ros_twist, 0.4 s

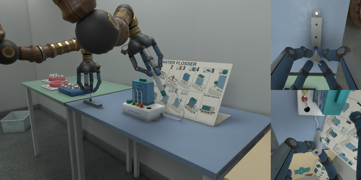R 714 -171 236, 28 -35 -89, 72 -53 44, 15, tips 0 -17 177, 115 0 177, 1 18 177, -120 0 176. L 640 275 92, 0 0 -100, -69 -72 0, 27, tips 0 23 179, 23 0 179, 0 -23 179, -23 0 179. Base. Camera 33 -781 365, 66 71 -23, 73 -68 -1

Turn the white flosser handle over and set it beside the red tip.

right_twist: {linear: {x: 0.000, y: 0.046, z: -0.054}, angular: {x: 0.65, y: 0.32, z: -1.17}}
right_gripper: {position: 0.001}
right_thumb: {thumb_x: 0.000, thumb_y: 0.000, thumb_z: 0.000}
right_index: {index_x: 0.000, index_y: 0.000, index_z: 0.000}
right_middle: {middle_x: 0.000, middle_y: 0.000, middle_z: 0.000}
right_ring: {ring_x: 0.000, ring_y: 0.000, ring_z: 0.000}
left_twist: {linear: {x: 0.000, y: 0.000, z: 0.000}, angular: {x: 0.00, y: 0.00, z: 0.00}}
left_gripper: {position: 0.027}
left_thumb: {thumb_x: 0.000, thumb_y: 0.000, thumb_z: 0.000}
left_index: {index_x: 0.000, index_y: 0.000, index_z: 0.000}
left_middle: {middle_x: 0.000, middle_y: 0.000, middle_z: 0.000}
left_ring: {ring_x: 0.000, ring_y: 0.000, ring_z: 0.000}
cmd_vel: {linear: {x: 0.000, y: 0.000}, angular: {z: 0.000}}
